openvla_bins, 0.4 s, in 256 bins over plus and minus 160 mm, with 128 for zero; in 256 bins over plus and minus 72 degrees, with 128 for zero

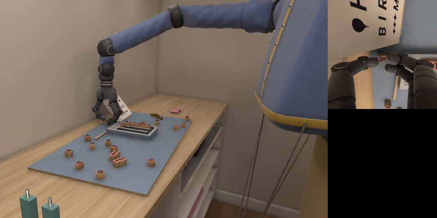R -290 59 1261, -5 96 27, 94 14 -31, 16, tips 0 -20 159, 15 19 160, -15 17 159. Base. Camera 455, 5 -96 -28

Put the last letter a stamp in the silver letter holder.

136 99 115 129 112 123 1 128 128 128 128 127 128 128 127 128 128 128 128
